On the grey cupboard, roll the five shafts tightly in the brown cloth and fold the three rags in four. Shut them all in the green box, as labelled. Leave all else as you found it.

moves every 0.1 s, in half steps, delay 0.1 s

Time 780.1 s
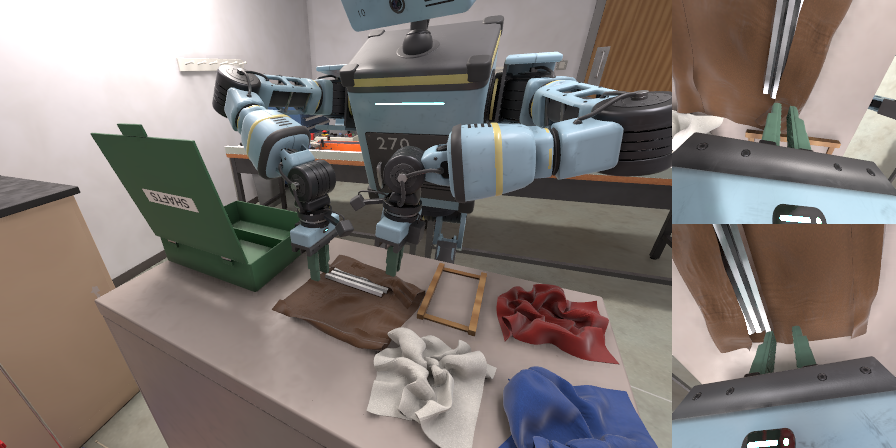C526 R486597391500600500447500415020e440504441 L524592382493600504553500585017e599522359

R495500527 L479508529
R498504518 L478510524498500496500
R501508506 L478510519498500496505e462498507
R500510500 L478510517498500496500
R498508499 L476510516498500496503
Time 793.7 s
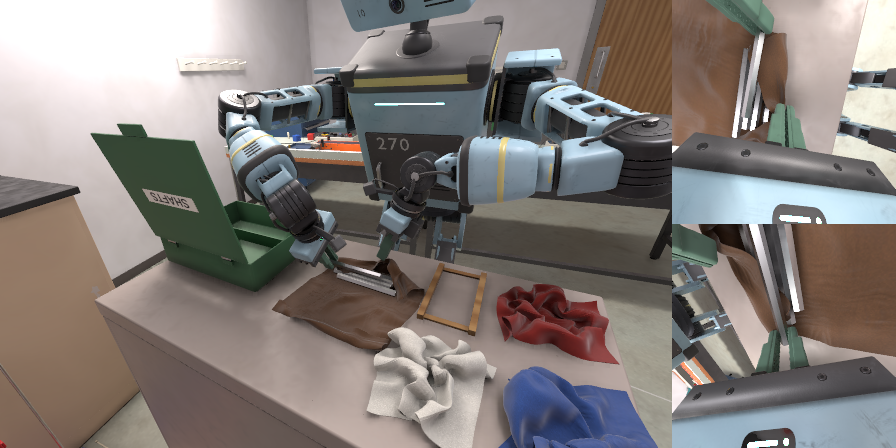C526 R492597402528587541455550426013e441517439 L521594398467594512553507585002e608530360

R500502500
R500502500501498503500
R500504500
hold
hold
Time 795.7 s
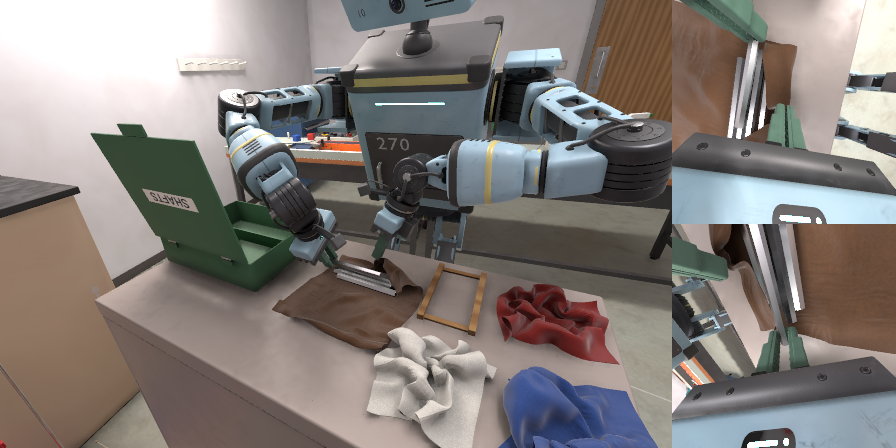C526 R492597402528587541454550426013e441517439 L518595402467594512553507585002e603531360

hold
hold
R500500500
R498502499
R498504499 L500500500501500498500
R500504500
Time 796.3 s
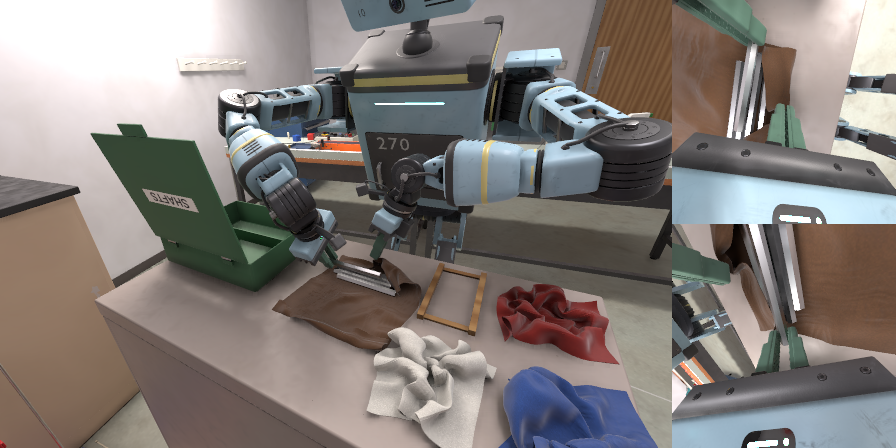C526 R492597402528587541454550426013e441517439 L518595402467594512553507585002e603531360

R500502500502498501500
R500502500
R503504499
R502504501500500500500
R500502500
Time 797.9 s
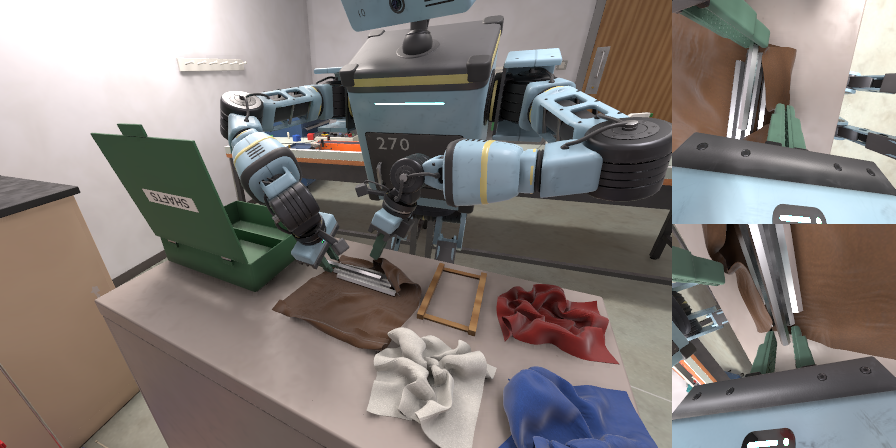C526 R492598402525587543455550426023e442518438 L518595402468594513553507585002e602531360

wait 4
R500500500502500501494
hold
R500502500500500500500
hold
hold
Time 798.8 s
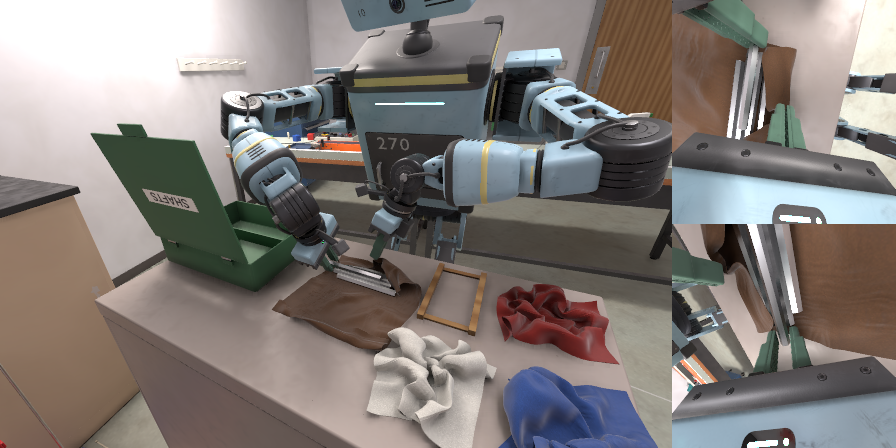C526 R492599402525586544455550426017e443518438 L518595402468594513553507585002e602531360

R500500500500500500504
hold
R493500503
R485498509
R477498514
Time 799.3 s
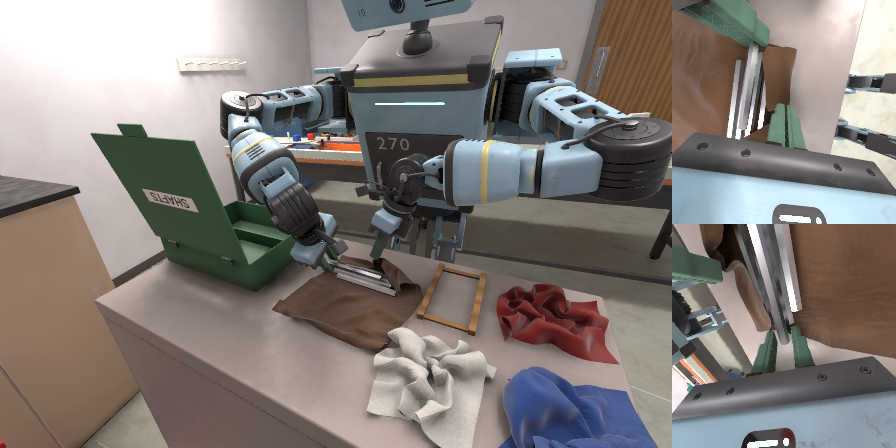C526 R491599403525586543455550426021e441518439 L518595402468594513553507585002e602531360

R476498516498500499500e483488515
R482498510e487488513
R492498505e493496507
hold
hold
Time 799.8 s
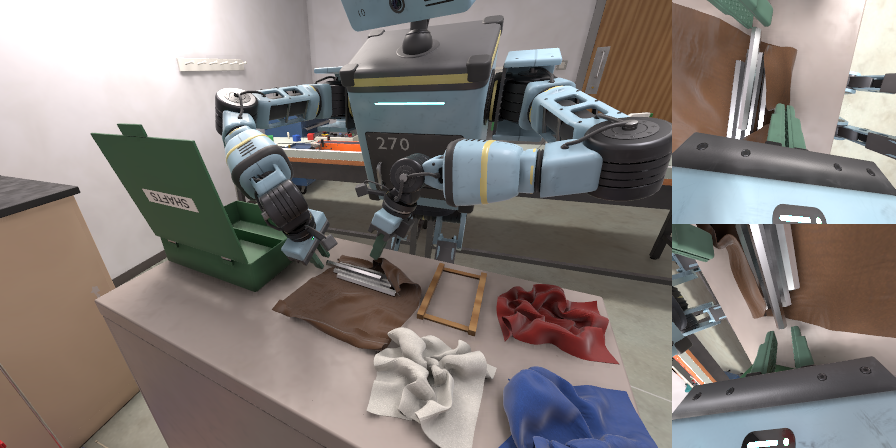C526 R487598405526587543455550426021e438517442 L518595402468594513553507585002e602531360

hold
R498500499492500505500 L498492496498500496500
R498498499485502509500 L494486491494500494500
R497498501481502512500 L489484491494500491500
R499498502479500511500 L490486489494498491500
R500498500481500512500 L491488487494498491500
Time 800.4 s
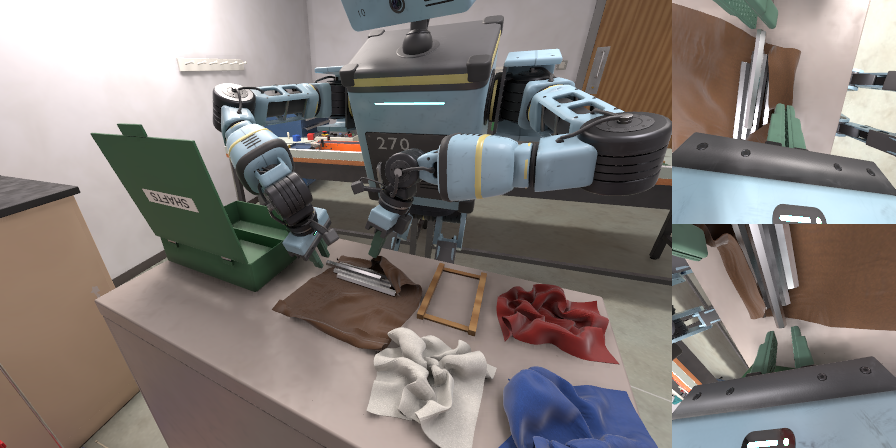C526 R487598405520593532451538421021e436512444 L516593400473596509553507584002e598527360

R500496500481500512500 L490492482494500491500
R500496500481500512500 L490494482493500489500
R498496499481500512505e501474503 L490494482493498489500
R500498500481500512500 L492496483494500491500
R501498498481500512504 L494502480494500494500
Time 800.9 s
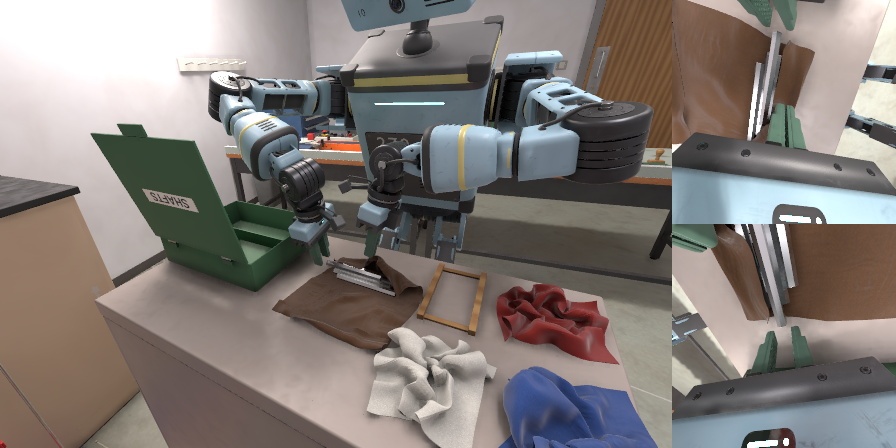C526 R486597405509599514448517416026e435506446 L513590396482598503553507585002e591524361

R501498498481500512500 L494504480495498492500
R500498500482500510505 L493504481495498492500
R498496499489500507500 L495506482496500495500
R497496501498500503505 L496510483498500496500
L497512482498500496500
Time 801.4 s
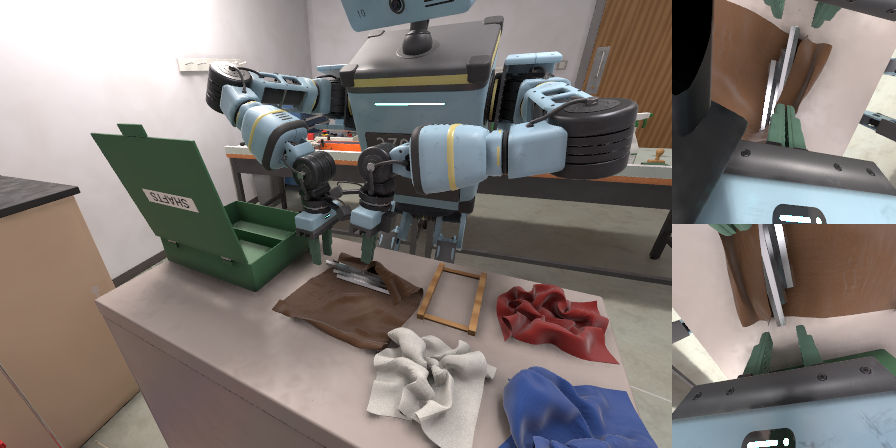C526 R486597405500600500447500415034e435502447 L512592391487599499553507585002e588523361

R500498500 L499512483498500496500
R500498500 L499506490
L499502497498500499500
hold
hold
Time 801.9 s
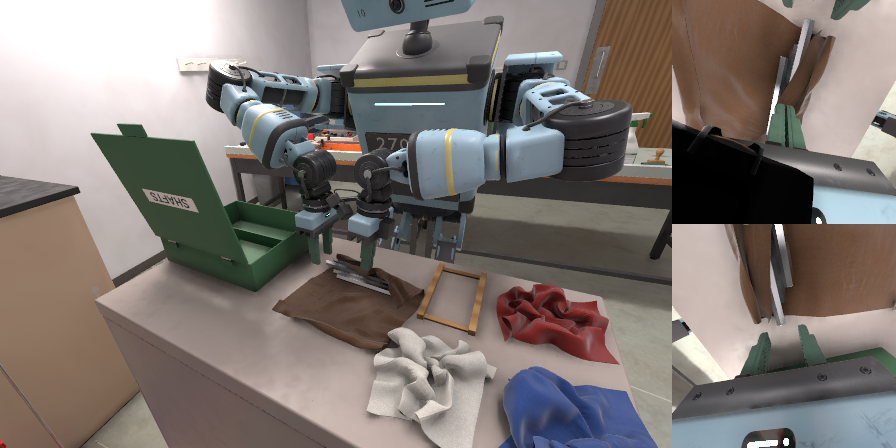C526 R486596405500600501447500415039e435502447 L512594388490599498553507585002e587524362

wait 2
L502498497
L505496492
L506496490
L505496492
L504500493
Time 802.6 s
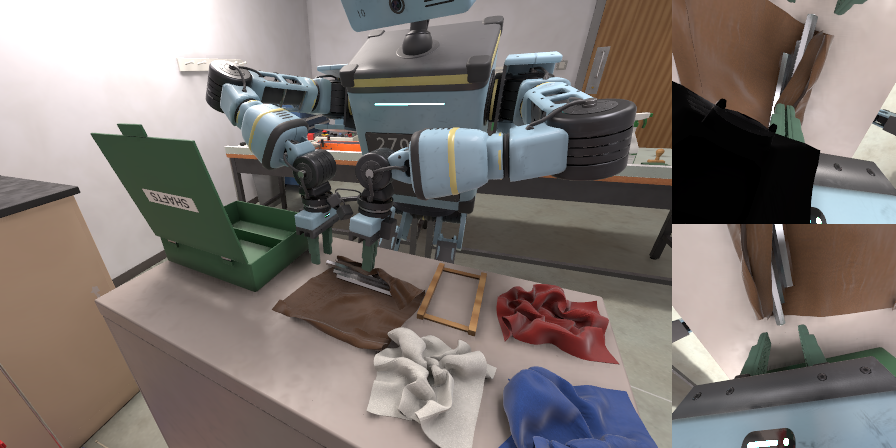C526 R486596405500600501447501415039e435502447 L513593386490599498553507585002e589523361

L504504490
L502506489
L502506489
hold
hold
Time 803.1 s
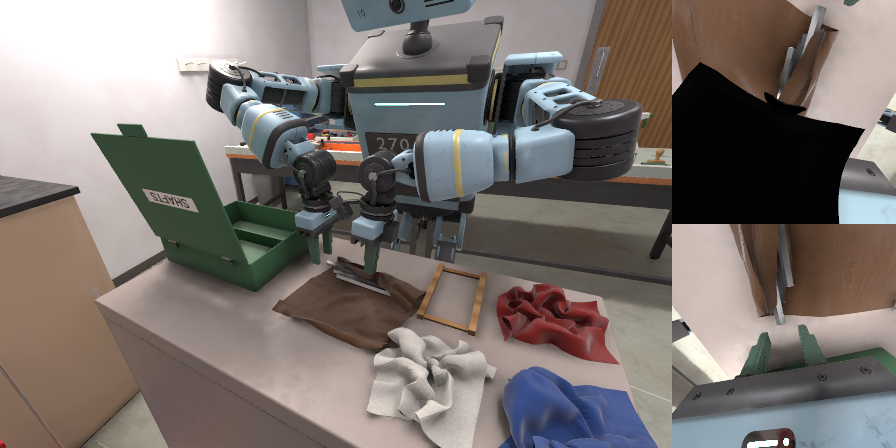C526 R486596405500600501447501415039e435502447 L513594384490599498553507585002e590524361

hold
R500502500500500500490
R500506500500500500480
R500506500
R500506500500498500490
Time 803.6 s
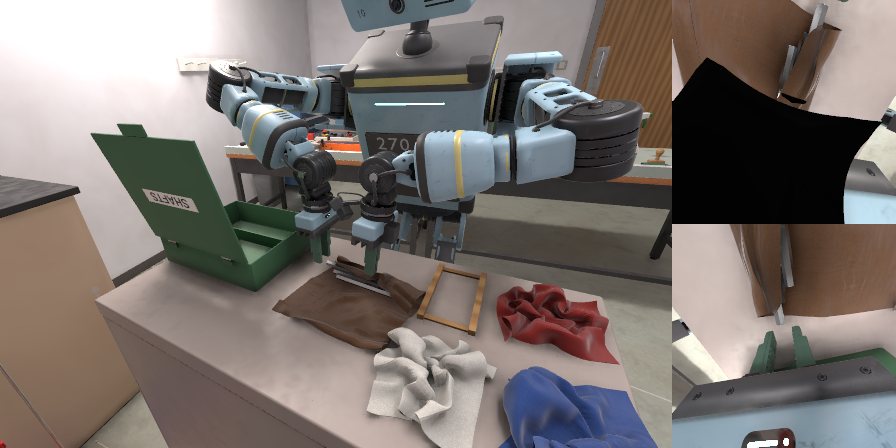C526 R486597405500600501447501415019e435502447 L514594384490599498553507585002e590524361

R500506500
R500506500497500501491e505496496
R500506500
R500506500500500500500 L501500498
R504504498
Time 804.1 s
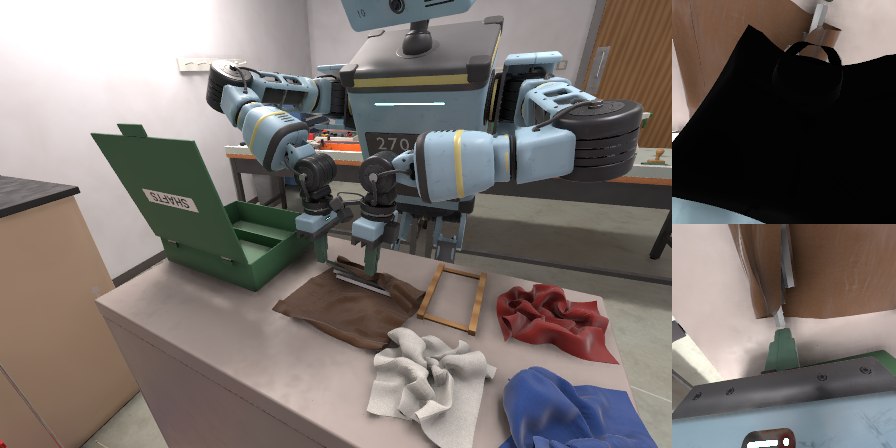C526 R486598405500600499448499415000e436502446 L514594384490599498553507585002e590524361

R509500494
R511500493
R511500493
R511500493
R513500491
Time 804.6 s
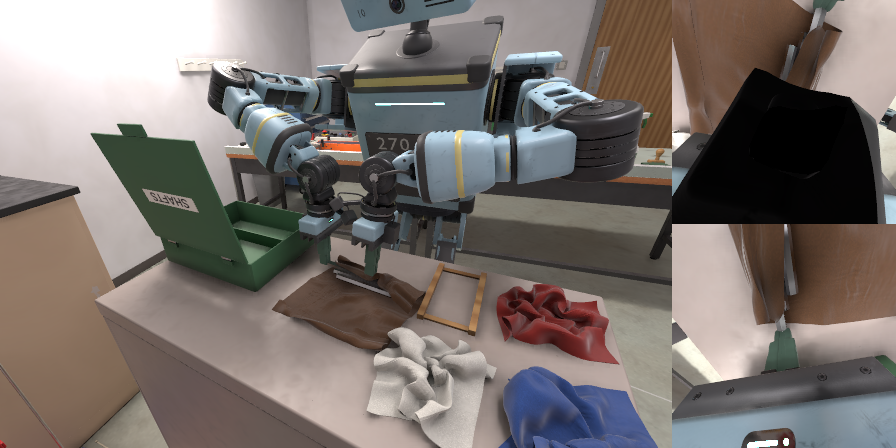C526 R489599404500600500448500415000e438503444 L514594384490599498553507585002e590524361

R513500491
R511500493
R511500493
R510500495
R499498502
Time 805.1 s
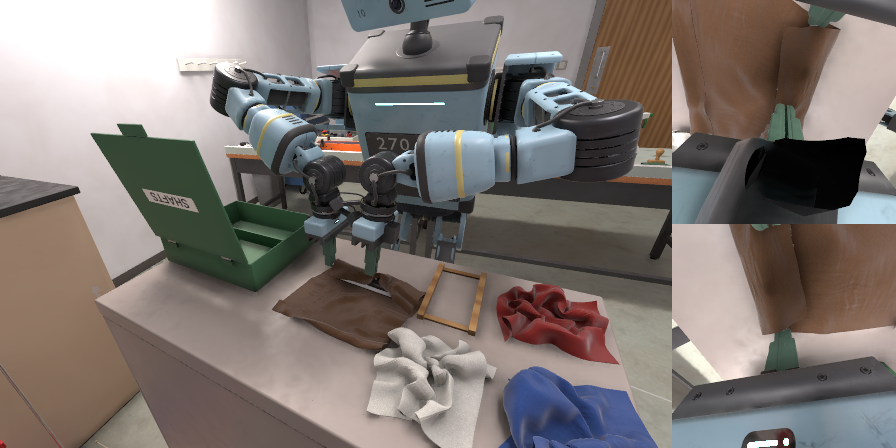C526 R492599402500600500448500415000e440504441 L514594384490599498553507585002e590524361

R486496508
R479496511
R481496512500500500520
R486492508
R491486504500500500534
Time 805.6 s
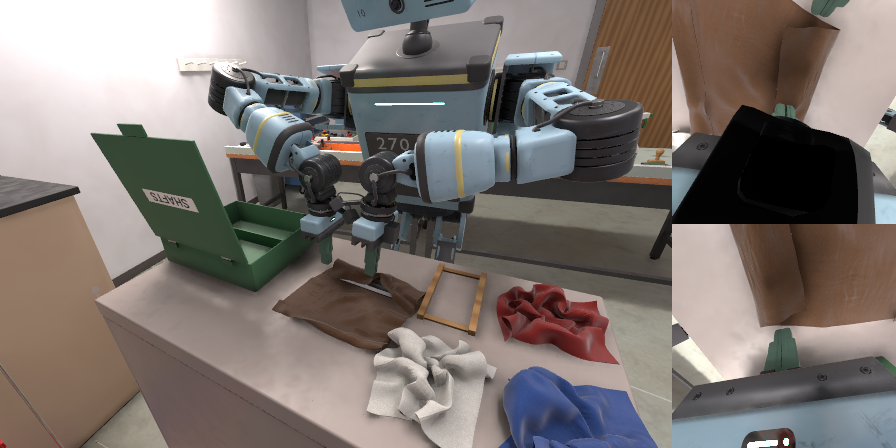C526 R488598404500600500448500415013e436503445 L514594384490599498553507585002e590524361

R492482502
R493482503
Re501486503
R500496500
R500500500
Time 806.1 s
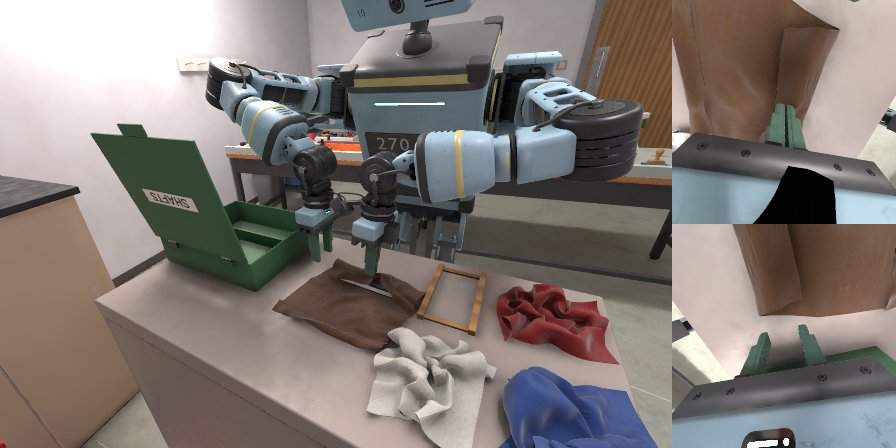C526 R487594404500600500448500415040e436500447 L514594384490599498553507585002e590524361

hold
L497500501
L493500503e492494502
L489502507e486494503
L486502508
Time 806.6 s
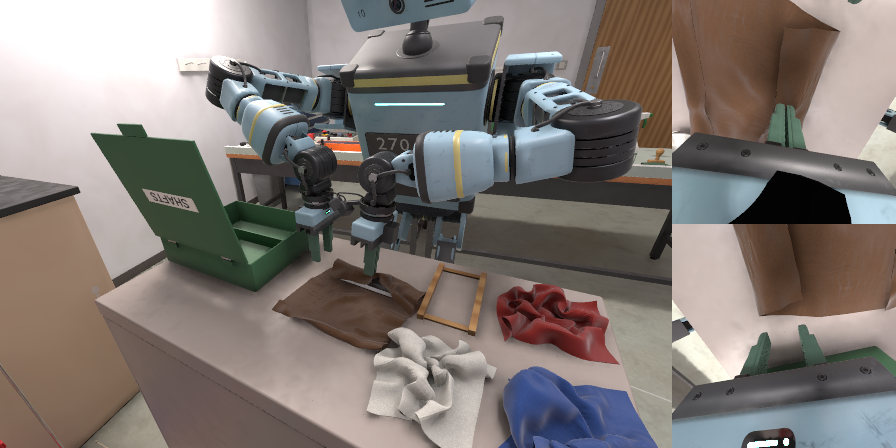C526 R487594404500600500448500415040e436500447 L513594384490599498553507585002e589523361

L484502507
L484502507
L486502508
hold
L497500501
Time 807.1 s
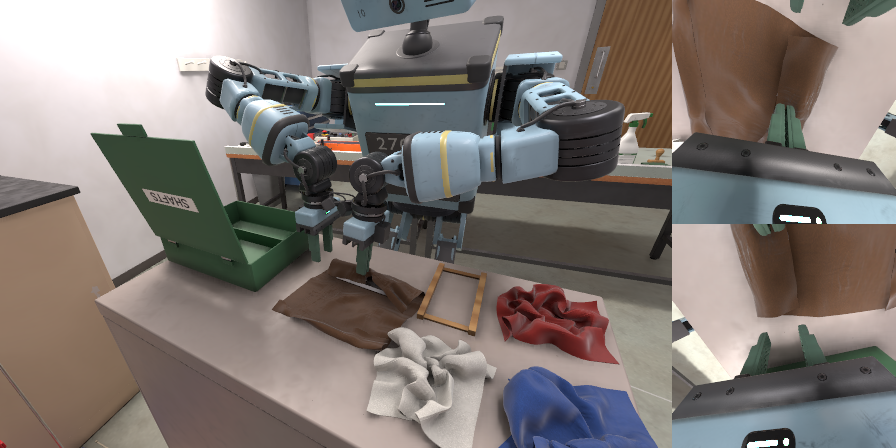C526 R487594404500600500448500415040e436500447 L509595386490599498553507585002e585524362

hold
hold
hold
L499502497501500498510
hold
L499502497
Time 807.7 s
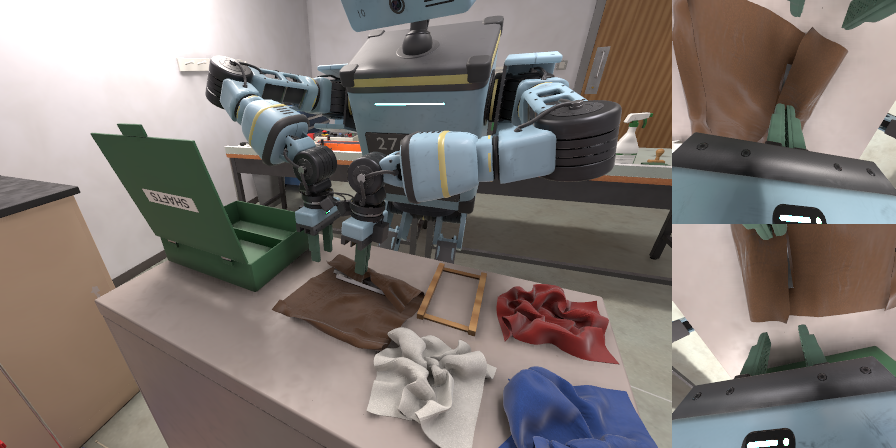C526 R487594404500600500448500415040e436500447 L509595386491600498553507585010e585524363

L499504497500500500508
L497504493
L495502492500500500509
L495500492
L495500492500500500507
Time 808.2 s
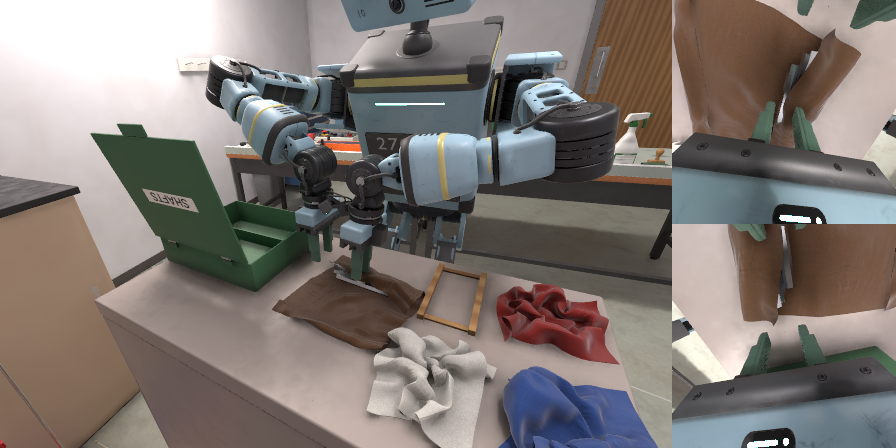C526 R487594404500600500448500415040e436500447 L508596384491600498553506585029e584524363

L494500491
L494502491
L497502493
hold
hold
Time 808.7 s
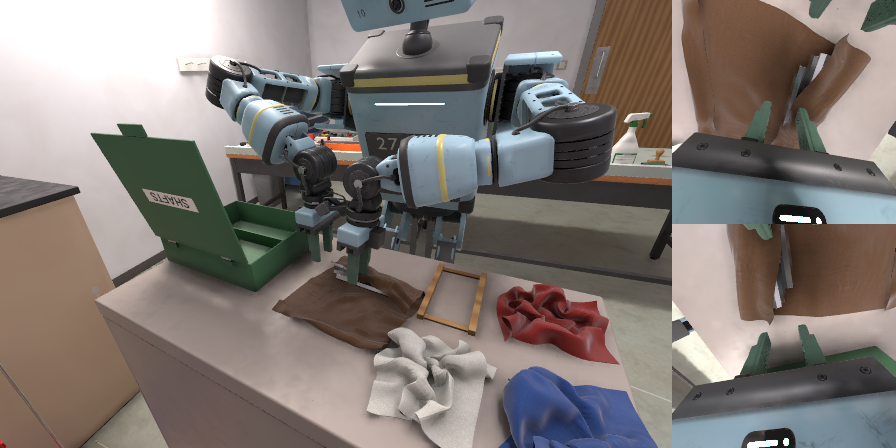C526 R487594404500600500448500415040e436500447 L507596382491600498553506585036e584525363

hold
R496490491500500500503 L502480494500500500505
R492482476 L505462482500500500507
R485484448500496500500 L510470461503496499500
R480492423500494500500 L516488444505492496500
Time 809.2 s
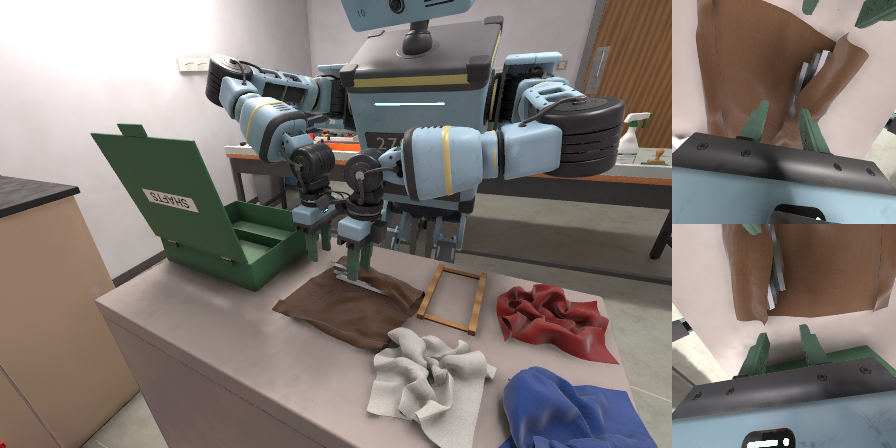C526 R485591401500600500448500414043e436499447 L507591379491600498553506585043e585523362

R477494410500492500500 L518496434507490493500
R478494415500492500500e526514469 L517496435506492494500e512492496
R486496451 L510498461504496498500
R495498485 L505498489501498498500
hold
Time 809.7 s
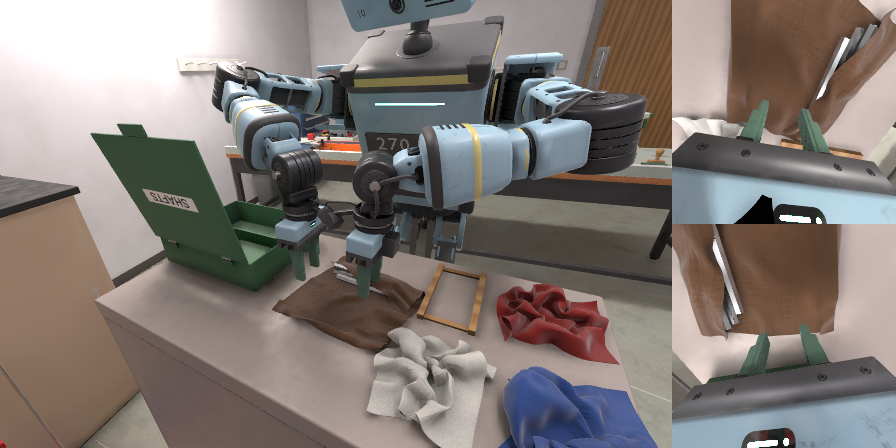C526 R480590382500600500453500412043e441503440 L512590366495600503547500588043e590521361

R500498500
R498500496 L498502496500500500503
R486508481498500506500 L488510478496500500500
R472516466499500513500 L478518460493500500500
R467518458499500513500 L474522451490500501500
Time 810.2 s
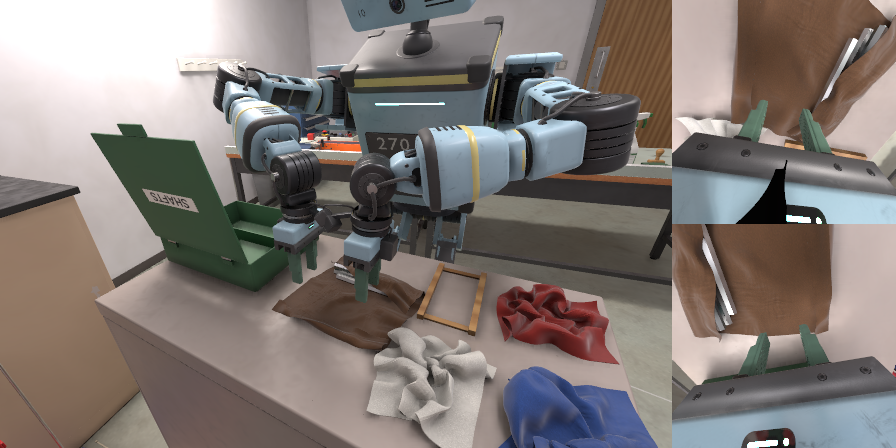C526 R477591378495600499453497412043e443504438 L509592361496600500547502588046e587522362

R466518457499500513497 L474522448490500501500
R466518457498502515500e530512474 L473522450491500499500
R468516461498502515500e530512474 L476520452491500499500
R482510477499500509500e519508486 L486512470
L496504491497500501500
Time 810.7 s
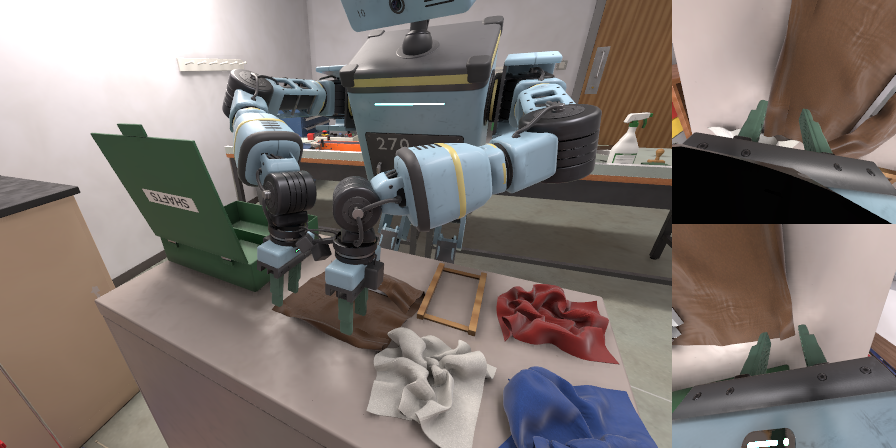C526 R469596368484599499453491412040e449508433 L503597349496600493547508588046e580525364

hold
R500500500
hold
hold
hold
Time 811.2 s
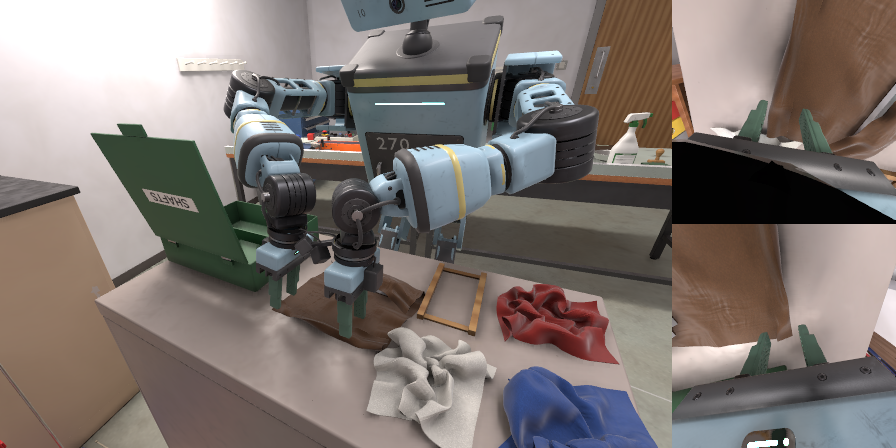C526 R469596368484599499453491412040e450508432 L503597349496600492547509588046e579525365

hold
R500506500 L498506499
R499514502500500500497 L498512499
R499516502 L498516499
R497514501 L498514499
R500514500 L500514500
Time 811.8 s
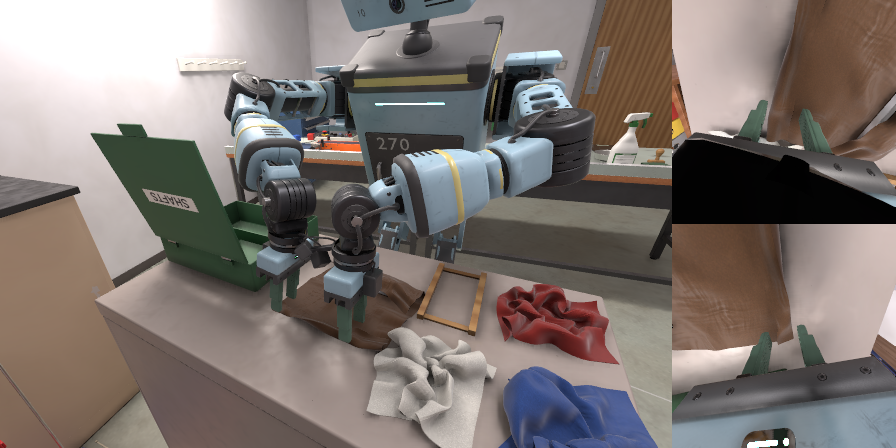C526 R469599368484599499453491412037e450510432 L503600348496600492547509588046e579527365

R500514500 L500514500
R500508500
hold
R500500500 L500500500
hold
R500500500502500501495 L501500498500498500494
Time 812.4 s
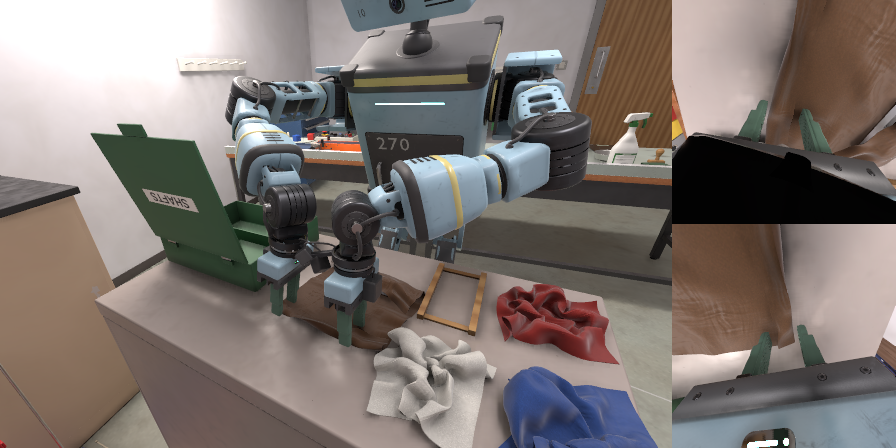C526 R469601368484599499453491412037e450511432 L503602349496600492547509588046e578528365

R499502497 L498500496
R499502494500500500496 L497500493500500500494
R497502493 L497502493
R497500493500500500495 L497502493500500500494
R497498493 L497498493
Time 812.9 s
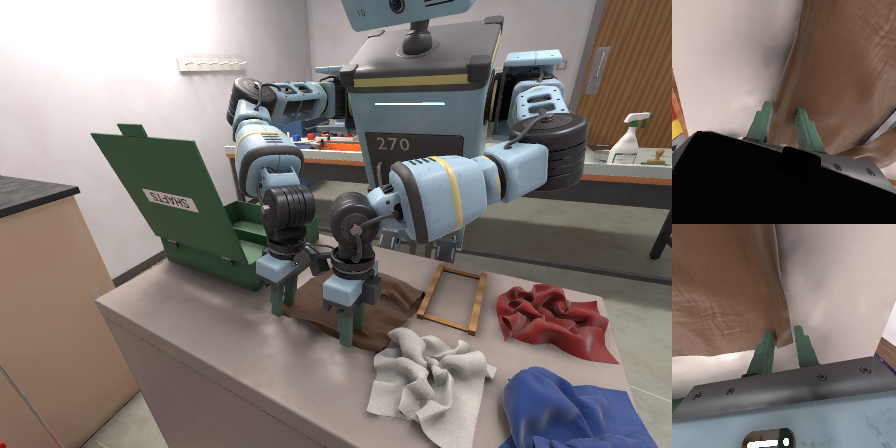C526 R468601367483599499453491412023e451512431 L502602347496600492547509588028e577528366

R497494493500500500495 L497494493500500500493
R498494496 L497492493
R498494496500500500496 L496492495500500500490
R496496495 L496494495500500500490
R498498496500500500493 L497496493500500500497
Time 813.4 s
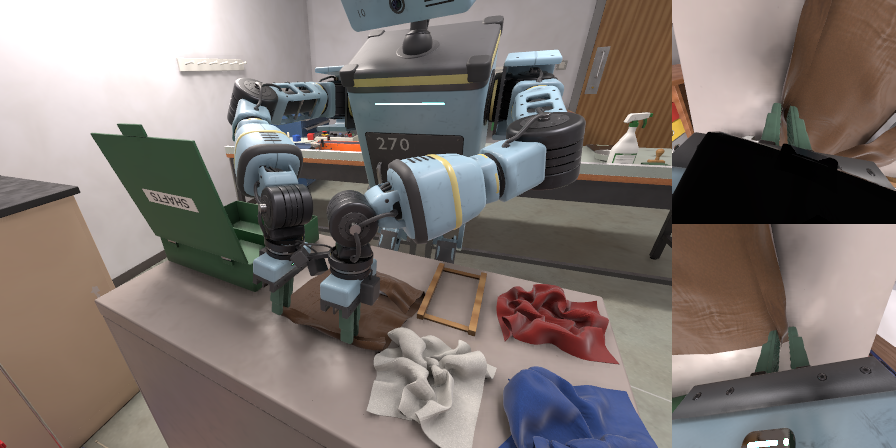C526 R468600366484599499453491412014e452512431 L501600346496600492546509588011e577528366

L499500494
R500500500500500500495 L498502499500500500495
R500502500500500500495 L499504502
R500502500500500500495 L502504501
hold
